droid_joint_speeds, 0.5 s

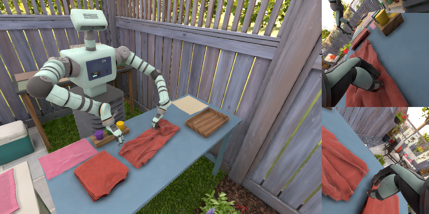R joints 88 60 -113 116 49 -66 129, 473 -203 123, 0 0 -100, 100 -9 0, 19, tips 13 24 105, 18 55 105, 3 55 105. L joints 51 42 -67 75 115 -56 -49, 475 132 19, 0 0 -100, -5 100 0, 8, tips 12 -28 105, 18 -49 106, 3 -49 105. Torso joints 291. Base. Camera 1033 -602 775, -49 69 -53, 80 60 4

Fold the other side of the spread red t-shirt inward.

[0.00, 0.00, 0.00, 0.00, 0.00, 0.00, 0.00, 0.76, 0.000, 0.000, 0.000, 0.000, 0.000, 0.000, 0.000, 0.000, 0.000, 0.00, 0.00, 0.00, 0.00, 0.00, 0.00, 0.00, 1.00, 0.000, -0.016, -0.001, 0.001, 0.016, -0.003, 0.000, 0.015, 0.001, 0.000, 0.000, 0.000, 0.000]
